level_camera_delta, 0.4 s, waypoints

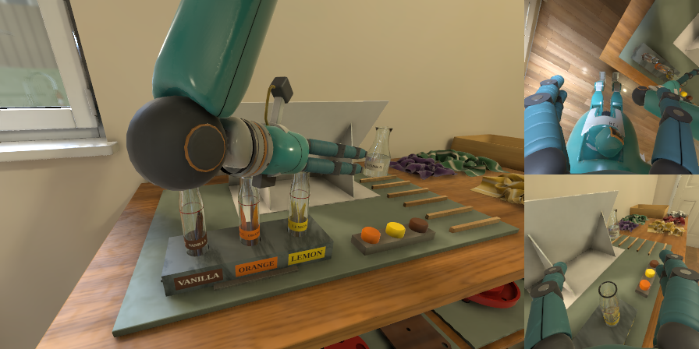R 81 91 338, 62 23 75, 77 0 -64, 126, tips 0 -75 146, 12 74 147, -12 73 147. L -222 -134 153, -1 100 0, 70 0 72, 126, tips 0 75 145, 12 -74 147, -12 -74 147. Base. Head -46 21. Camera 294, 0 36 93, 100 0 0

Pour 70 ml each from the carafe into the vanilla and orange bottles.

R499482499500501500486t500509501i500492502m500491501 L500500500 B500500500 E501500
